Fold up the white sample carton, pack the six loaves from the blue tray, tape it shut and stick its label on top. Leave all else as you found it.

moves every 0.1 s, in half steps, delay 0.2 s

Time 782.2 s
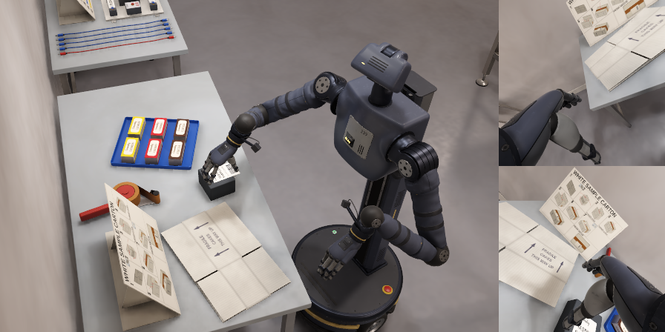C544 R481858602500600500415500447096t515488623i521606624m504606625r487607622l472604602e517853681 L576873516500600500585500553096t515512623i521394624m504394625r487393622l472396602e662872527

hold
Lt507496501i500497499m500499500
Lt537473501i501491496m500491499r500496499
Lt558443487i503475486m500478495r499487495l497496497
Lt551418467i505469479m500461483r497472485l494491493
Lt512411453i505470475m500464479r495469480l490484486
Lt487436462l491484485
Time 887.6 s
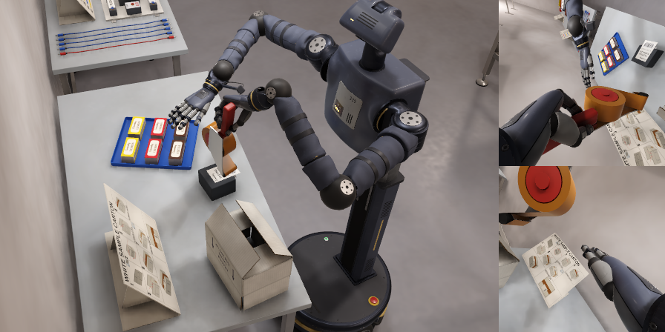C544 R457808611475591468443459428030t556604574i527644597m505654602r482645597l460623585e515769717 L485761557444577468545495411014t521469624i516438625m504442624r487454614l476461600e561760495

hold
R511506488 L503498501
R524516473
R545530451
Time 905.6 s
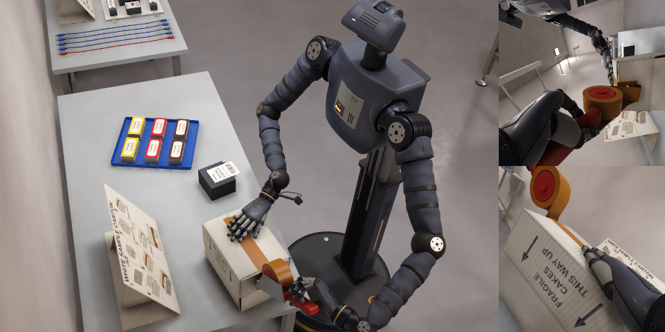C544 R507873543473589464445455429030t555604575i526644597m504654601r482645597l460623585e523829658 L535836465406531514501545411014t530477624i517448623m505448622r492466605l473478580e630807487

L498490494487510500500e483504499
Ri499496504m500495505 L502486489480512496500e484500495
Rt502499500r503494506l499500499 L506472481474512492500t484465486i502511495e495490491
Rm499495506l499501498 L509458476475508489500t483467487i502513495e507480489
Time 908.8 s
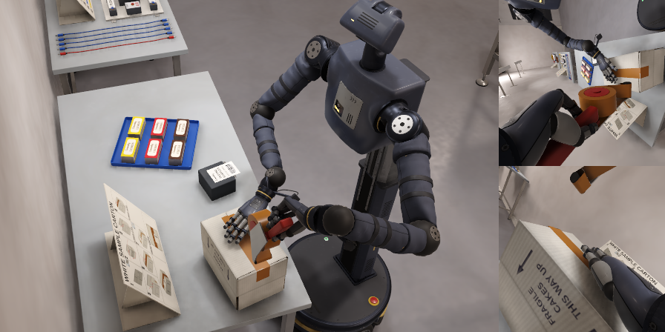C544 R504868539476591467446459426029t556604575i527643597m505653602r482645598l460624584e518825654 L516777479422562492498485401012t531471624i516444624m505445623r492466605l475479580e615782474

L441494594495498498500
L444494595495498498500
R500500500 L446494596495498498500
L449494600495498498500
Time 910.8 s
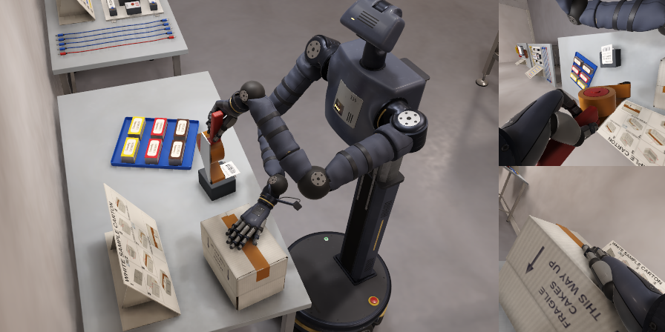C544 R506873536475590464447457427031t555605573i526645594m504656599r482647595l460625583e522828651 L475782575434568469502460409011t531471624i516444624m505445623r492466605l475480580e548773514

Rm500495505r500498504
Rm500495506l500499501
Rt502498502i500497503m499495506r500496505l500499500
Rt501498502r500497503
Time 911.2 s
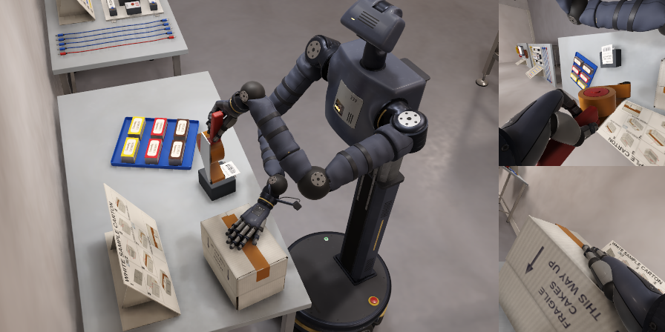C544 R506873536475590464447456428031t554605573i527646595m505655599r482647595l460624584e522828651 L475783576433568469502460408011t531471624i516444624m505445623r492466605l475480580e548773514

Ri500496504m499494507l500497502
Rt501498502i500496505r500496505 L500498494
Rt503498503i499495505m499494507r500495506l500496504
Rt504498502i499495505m499494507l500497503
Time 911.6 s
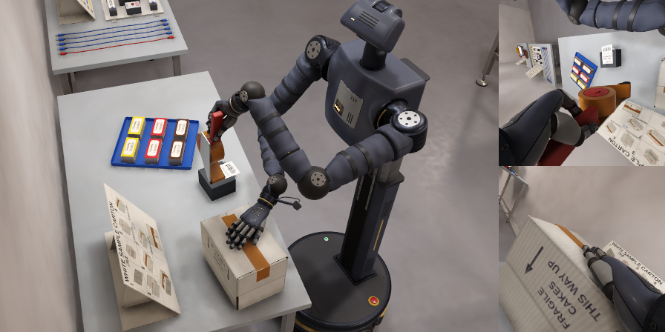C544 R506873536475590463447456428030t554604574i527645595m505655600r482647595l460623584e522828651 L475783576433568469502460408011t531471624i516444624m505445623r492466605l475480580e548773514

R503528503t503498502m499494507r500496505
Ri500495506m500494506
Ri500496505 L497502497
L496518495500502500500
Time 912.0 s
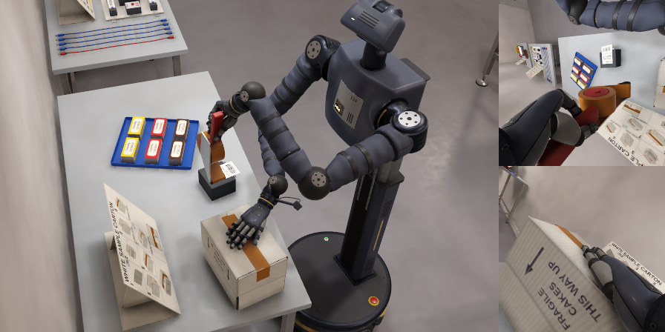C544 R506873536474589463447455428030t555604575i526644596m504654601r482646597l460622585e522829651 L475782575433568469502460408011t531471624i516444624m505445623r492466605l475480580e548773513

Rr501496505l500499503 L498540494499502498500
Rr501495505 L499566492499502498500
Rm500494507r501496504l501498503 L499584490497502499500
Ri500495505l500499501 L499592490497504499500
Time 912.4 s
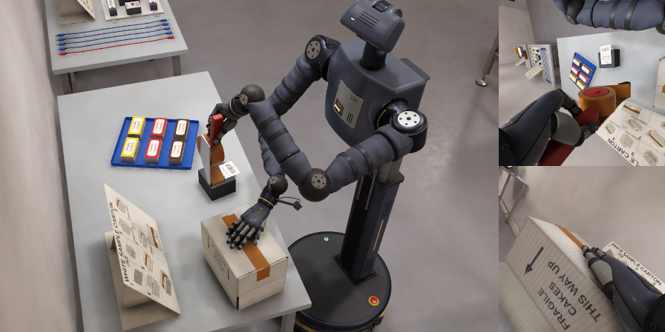C544 R506873536474589463447455428030t555604575i527644596m504654601r482646597l460622585e523829651 L475787575433568469501459409011t531471624i516444624m505445623r492466605l475480580e549775513

Rl501498502 L499592490
Rr501495504l500499501 L501590489499502498500
Rm499494506 L502584487499502498500
Rt502499501i500495506 L506570481
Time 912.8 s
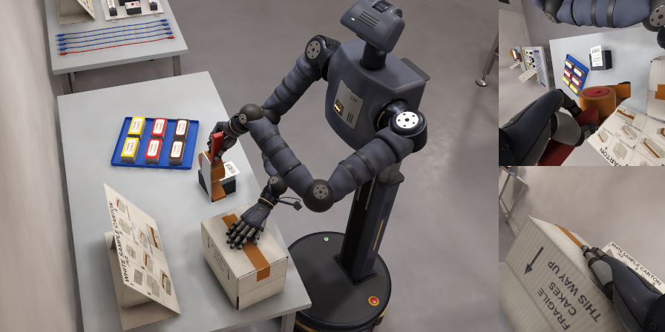C544 R506873536474589463447455428030t555604575i527643597m504654602r482645597l460622586e523829651 L475803574433568469499457409011t531471624i516444624m505445623r492466605l475480580e553785511

Rr501494505 L509554476499504498500
Rt502499501i500496506m499493507r501495505 L512534473494508494500
Rt502499501r501494506 L512516473488512489500
Rt503498501i501496505r501495506 L507496478487514486500
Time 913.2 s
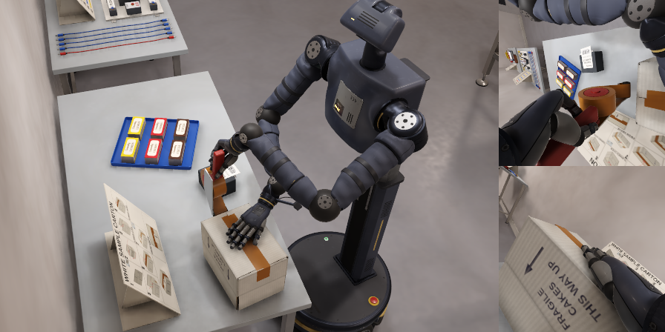C544 R506873536474589463447455428030t556604575i527644597m504654602r482644597l460622586e523829651 L476821570433568469497456410011t531471624i516443624m505445623r492466605l476480580e558793509

Rt504498501i500494507 L504486486487514486500
Rt502499501i500493508m500494507r501495506 L501484491488510489500t482471488i503516494l501502496
Ri500492508l500500501 L501488491491506492500t481474489l500502495
Rt502499500i500496504r500494506 L501492491t480476490i503519493l500502495
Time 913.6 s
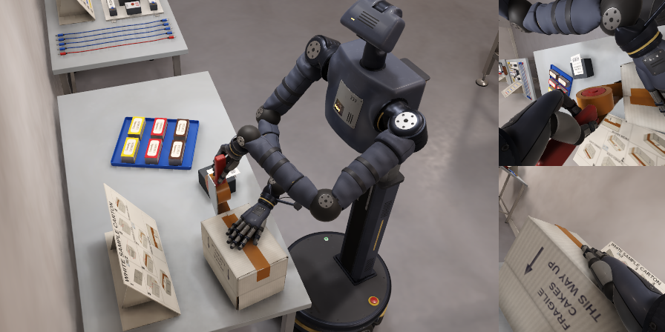C544 R506873536474589463447455428030t556604575i527644597m504653602r483644597l460622586e523829651 L478821567436571470484450415010t532467623i516440625m505443624r492466604l477481578e557789508

Rt502499500i500492507r500495506 Lr503505494l500502496
Rt501499501i500495505m500494506l501500500 Lt479477491
Ri500496504l500500499 Lr502504494l501500498
R501530504511500494500r500496505l500501499
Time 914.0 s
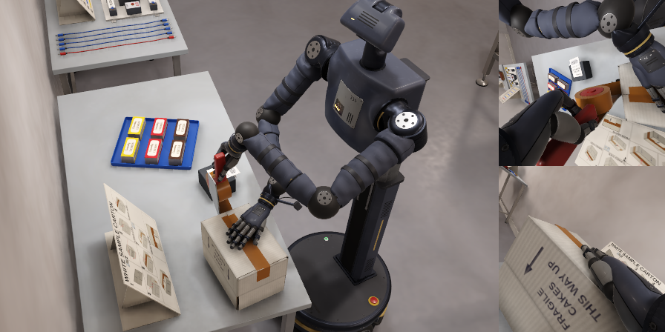C544 R506873536474589463447455428030t557604574i527643597m505654602r483644597l460623586e523829651 L478820567436571470481448416009t533466623i515440625m505443624r493466604l477483574e556788508

Rt500499501i500496504l500500499
Rm499493507l500499501 L501500491
Rt500499501l500499501 L502498489495500498500
L504494486494502500500
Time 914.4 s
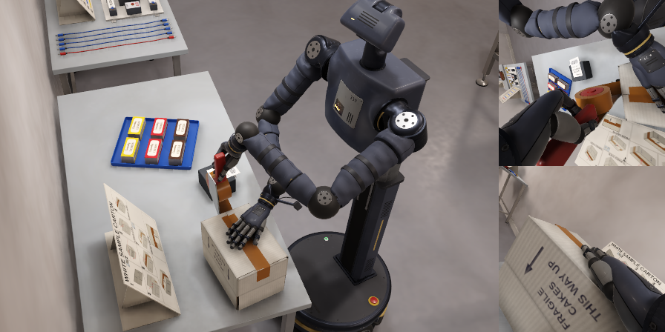C544 R506873536474589463447455428030t556604574i527644596m505654601r483645597l460623585e523829651 L478820567436571470481449416009t533466623i515440625m505443624r492466604l477482573e556788508

Rt500500501 L506488481494502502500
Rt502499501 L509484476494504506500l501501498
Rt500499501i499496505r499495505 L509480476l500501496e508484480
Rt500499501 L507476477494502502500l499501495e501476485
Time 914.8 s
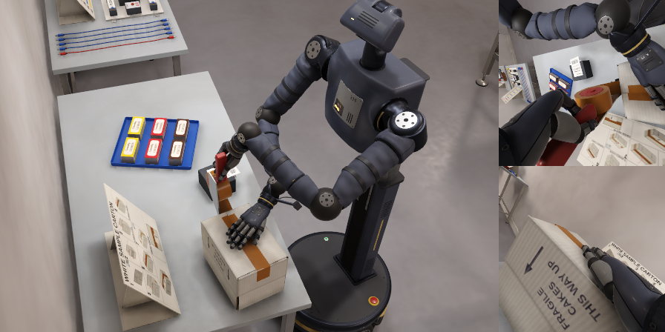C544 R506873536474589463447455428030t555604574i527644596m504654601r483645597l460623585e523829651 L479817566434569472482448416009t533465623i515439626m505442624r492466604l478483572e557788507

L506472479496502499500t478479492l499501496
Rt501499501i500495505 L506472479497502499500t478480492
Rt500500501 L508472474500500500500
Rm499493508r500495505 L512476468504500501500
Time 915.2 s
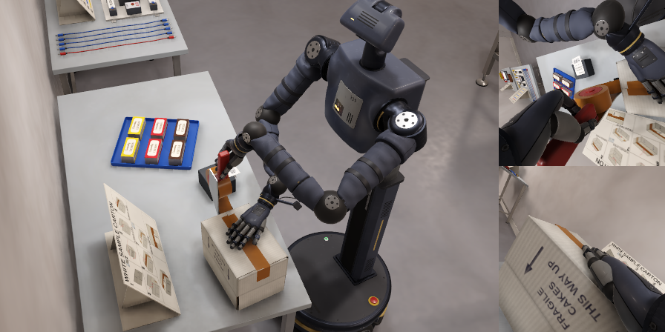C544 R506873536474589463448455428030t554604574i527644597m504654601r482645597l460623585e522829651 L481812564430567475482449416009t534464623i515438626m505442624r492466604l477484567e560786502

Rt501499501 L515482463507500502500
Rt501499501m500493508 L514488461507498502500
L516494461507496502500
L516500461508498504500l500500499
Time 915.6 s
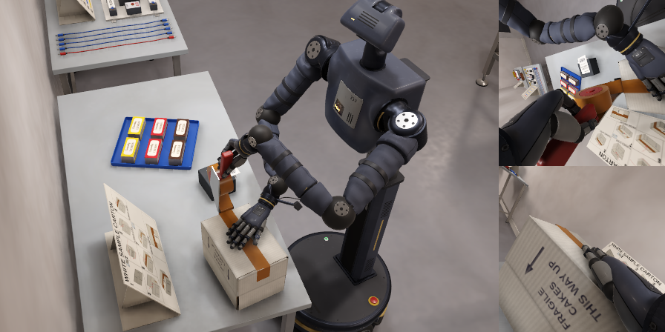C544 R506873536474589463447455428029t555604574i526644596m504654601r482645597l460623585e523829651 L483807560427565480483454413009t534464623i515439626m505442624r492466604l477484567e565786497

L517502456508498504500
Rm500493507 L517506456505498502500l500499498
L517508456504498501500
Rl500499501 L516512459504500499500l500499498
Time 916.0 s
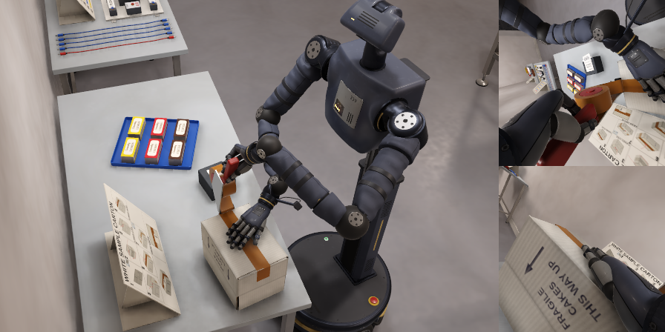C544 R506873536474589463447455428030t555604574i526644596m504654602r482645597l460623585e522829651 L486805552424563485487463408009t533465623i515439626m505442624r492466604l476484566e574789491

Rm501492508r501495506 L512514466504500499500t479478491
Rt502498502i501495506 L509514476502500499500
L503512484l500500498
hold
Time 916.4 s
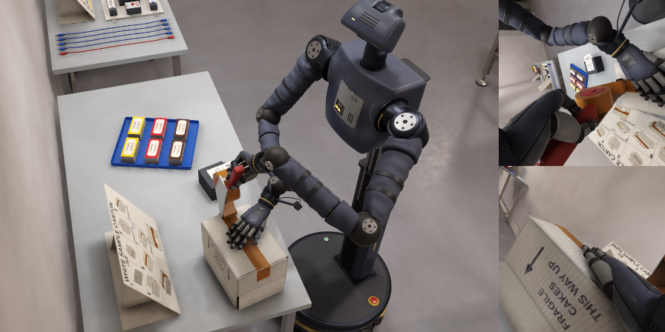C544 R506873536474589463447455428029t555604574i526644596m504654602r482645597l460623585e522829651 L490805546422562488488467406009t533465623i515440626m505443624r492466604l476483564e582790487

Rt501499501i501495505l500499500 Ll500500498
L496512495l500499498
hold
Rl500499501
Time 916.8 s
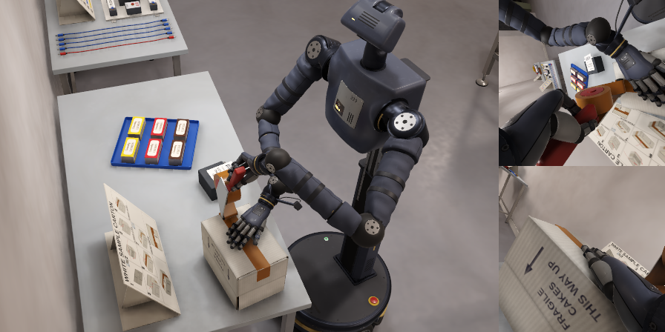C544 R506873536474589463447455428030t556604575i527643597m504653602r482645598l460622585e523829651 L490805545422562489488468406009t533465623i515440626m505443624r492466604l476483562e583791486

Rl500500501
Rr500495505
R501528502l500499501 L497512492
R505520502l500500501 L500512487500498500500
R510510503 L503514478504498501500
